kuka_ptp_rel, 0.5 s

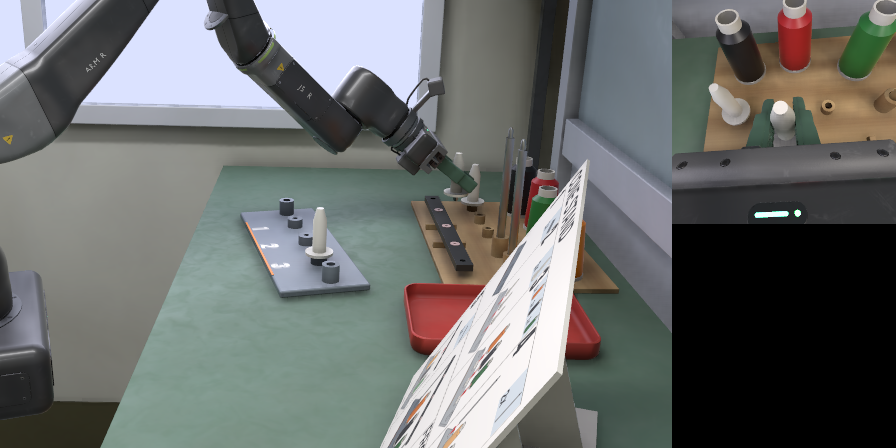R joints -15 59 72 -88 26 -71, 831 107 80, 75 -25 -61, -31 -95 0, 18. Torso joints 484. Base. Camera 170 -1023 460, 34 88 -33, 94 -35 3

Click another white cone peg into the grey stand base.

PTP_REL {A1 -1.26, A2 -11.22, A3 22.95, A4 -21.60, A5 2.96, A6 25.36}
GRIP(0.0)
